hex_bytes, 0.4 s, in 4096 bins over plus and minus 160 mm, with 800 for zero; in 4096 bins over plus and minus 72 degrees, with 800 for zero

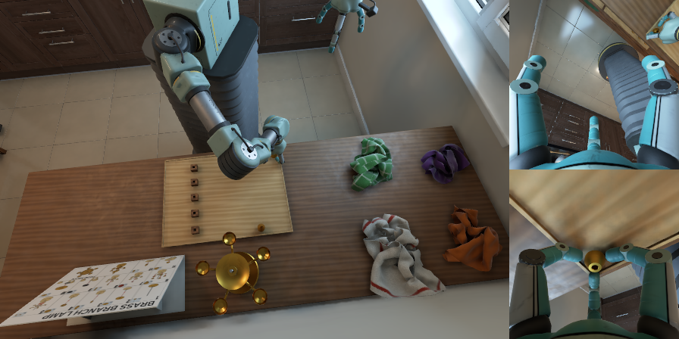R 65 995 498, 1 100 3, -52 -2 85, 37, tips 0 -26 132, 23 13 132, -23 13 132. L 265 584 753, 0 100 0, -34 0 -94, 142, tips 0 82 147, 71 -41 147, -71 -41 147. Base. Camera 1010, -2 92 39, 100 2 0

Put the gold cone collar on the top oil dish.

8017FF810800800800C588008418007D87E580182C7E1805800800800800800800000800800800800800800800800800800800800
